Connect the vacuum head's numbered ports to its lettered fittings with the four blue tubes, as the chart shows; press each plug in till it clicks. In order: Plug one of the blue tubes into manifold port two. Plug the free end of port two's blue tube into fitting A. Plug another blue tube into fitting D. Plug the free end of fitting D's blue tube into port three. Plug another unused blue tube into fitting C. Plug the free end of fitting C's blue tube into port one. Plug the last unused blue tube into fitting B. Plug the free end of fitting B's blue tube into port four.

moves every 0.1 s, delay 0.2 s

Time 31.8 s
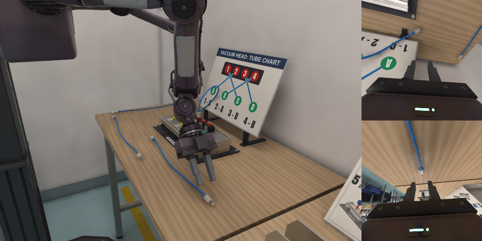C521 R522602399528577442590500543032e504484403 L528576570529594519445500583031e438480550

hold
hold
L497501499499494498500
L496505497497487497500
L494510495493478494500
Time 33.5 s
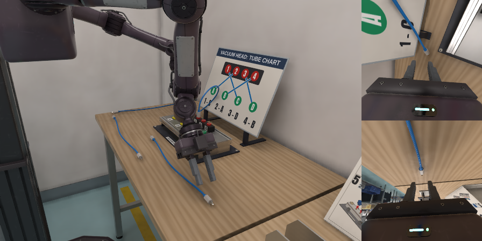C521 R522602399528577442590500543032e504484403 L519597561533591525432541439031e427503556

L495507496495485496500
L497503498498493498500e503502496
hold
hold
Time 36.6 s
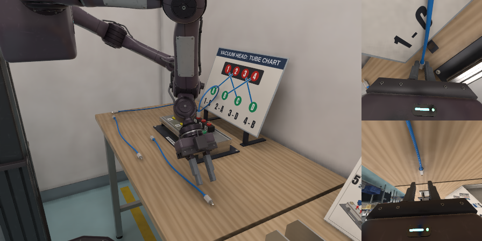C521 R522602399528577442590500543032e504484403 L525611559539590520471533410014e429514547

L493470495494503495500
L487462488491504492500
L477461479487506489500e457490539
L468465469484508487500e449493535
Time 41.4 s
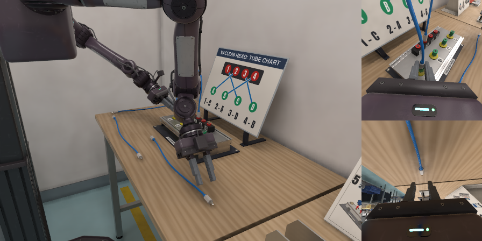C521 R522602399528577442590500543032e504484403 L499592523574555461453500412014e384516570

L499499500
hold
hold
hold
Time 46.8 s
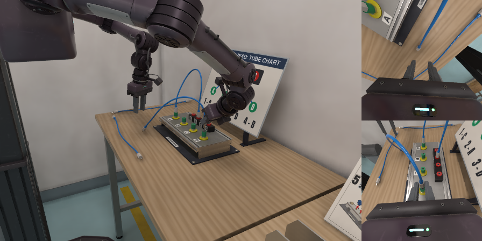C521 R526585470460564565585499553015e499496384 L459590513489599507447500415032e423499561

hold
hold
hold
hold
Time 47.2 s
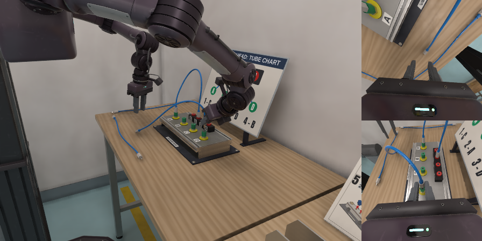C521 R526585470460564565585499553015e499496384 L459590513489599507447500415032e423499561

hold
hold
hold
hold
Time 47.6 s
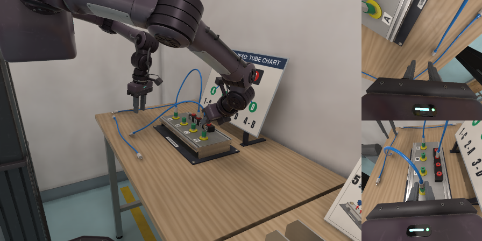C521 R526585470460564565585499553015e499496384 L459590513489599507447500415032e423499561

hold
hold
hold
hold
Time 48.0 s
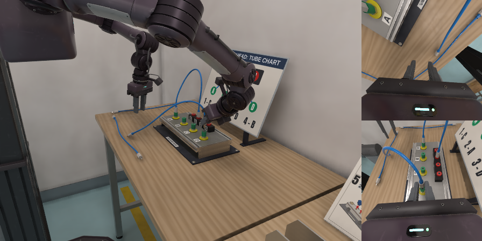C521 R526585470460564565585499553015e499496384 L459590513489599507447500415032e423499561

hold
hold
hold
hold
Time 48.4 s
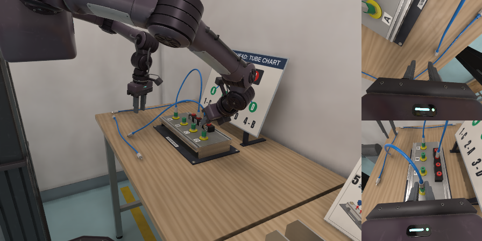C521 R526585470460564565585499553015e499496384 L459590513489599507447500415032e423499561

R498503501
R498506502
R498508501
R498508501
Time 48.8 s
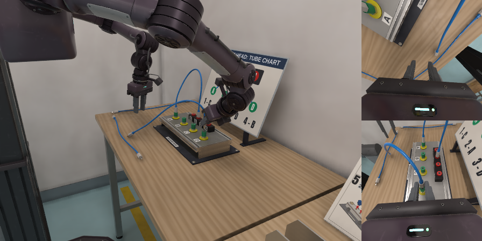C521 R526587470460564565585499553015e499496384 L459590513489599507447500415032e423499561

R498507500
R498505500
R498504500
hold
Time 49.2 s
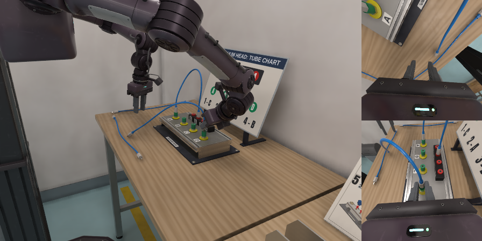C521 R526590470460564565585499553015e499498386 L459590513489599507447500415032e423499561

hold
hold
hold
hold
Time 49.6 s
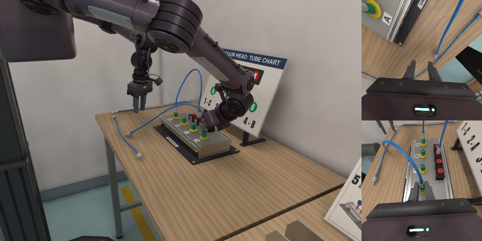C521 R526591470460564565585499553015e499499387 L459590513489599507447500415032e423499561

hold
R499503500
R499507500
R499508500
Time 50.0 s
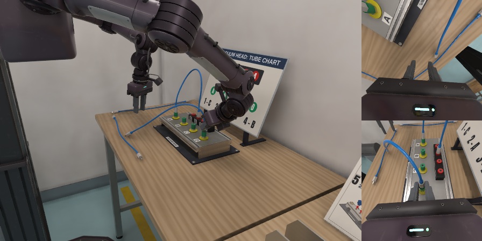C521 R526591470460564565585499553015e499499387 L459590513489599507447500415032e423499561

R499510500
R499511500
R499509501
hold
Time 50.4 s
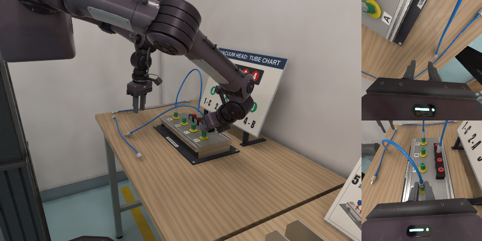C521 R526593470459563566585499553015e499500389 L459590513489599507447500415032e423499561

hold
R499504500
R499501500
R499499501
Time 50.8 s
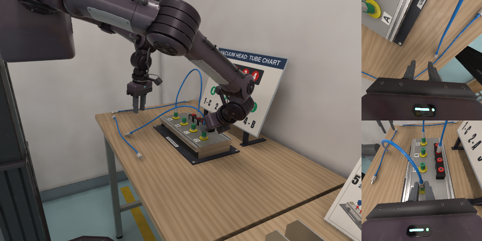C521 R526593470459563566585499553015e499501389 L459590512489599507447500415032e423499561

R499497501
hold
hold
hold
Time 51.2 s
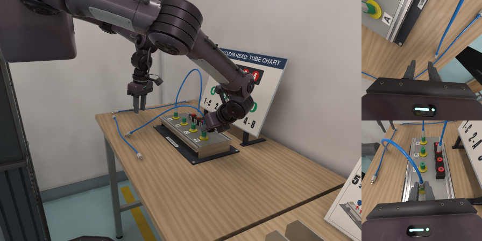C521 R526593470460564565585500553015e499500388 L459590513489599507447500415032e423499561

R499497501500500500500
hold
R499497501500500500515
R499497501501500500512
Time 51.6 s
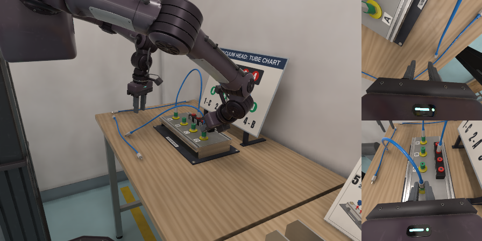C521 R526593470459565565585500553015e499500388 L459590513489599507447500415032e423499561

hold
hold
hold
hold
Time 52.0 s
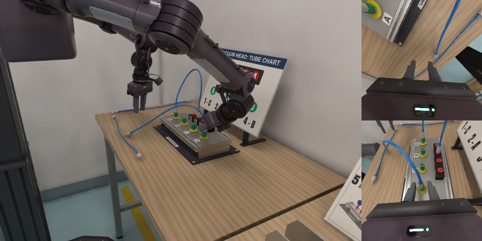C521 R526592471459564565585500553030e499500388 L459590513489599507447500415032e423499561

R498500499
hold
hold
hold
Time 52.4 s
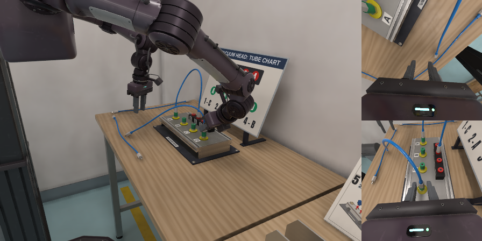C521 R526592470459564565585500553027e499500388 L459590513489599507447500415032e423499561

hold
hold
R497499500
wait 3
R502494496 L495502498500499499500
R506487489 L490506494501496498500e502499499
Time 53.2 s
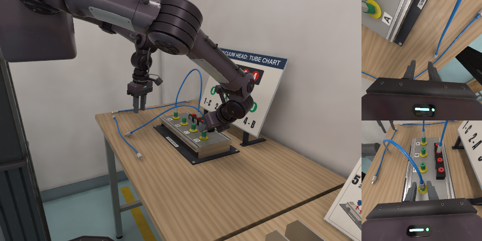C521 R526592470459564565585500553027e499500388 L459590513489599507447500415032e423499561

R510478479 L482511489502492497500e506496496
R515471471 L476515484503490496500e509495494
R518467467 L473517482504489496500e512497491
R517468469500500500505 L474517484504489496500e513499489
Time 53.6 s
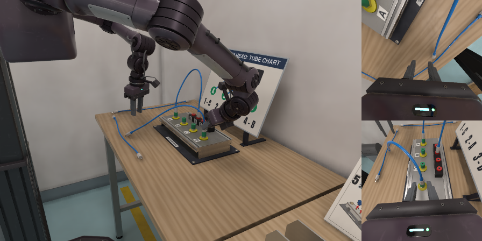C521 R529587465459564565585500553027e499496384 L455593510491599508452503412032e423499561

R512476478 L481513489502491497500e509502490
R507485487 L488508493501494498500
R502493495 L493503497
hold
